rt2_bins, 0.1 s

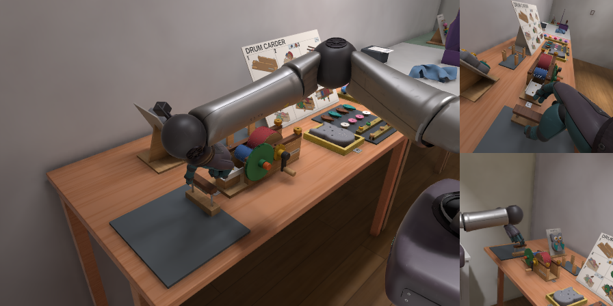R 581 89 96, 42 -5 -91, -12 -99 0, 58, tips 15 10 124, 24 83 125, 6 83 125, -10 40 66, -21 39 60. Base. Camera 99 561 556, 55 -65 -52, -76 -65 0

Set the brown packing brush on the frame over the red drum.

0 129 128 123 128 128 128 146 128 125 128 128 131 128 128 131 128 128 128 128 128 128 128 128 128 128
